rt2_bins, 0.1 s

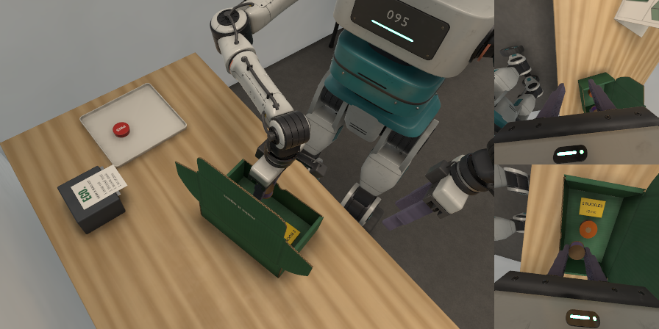R 499 -47 113, 0 -12 -99, 100 -1 0, 37. L 407 226 200, 23 -31 -92, 97 0 24, 60. Base. Camera 903 188 947, -43 -31 -85, -64 77 4

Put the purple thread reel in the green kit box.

0 128 126 113 128 128 128 194 128 128 128 128 128 128 135 128 128 128
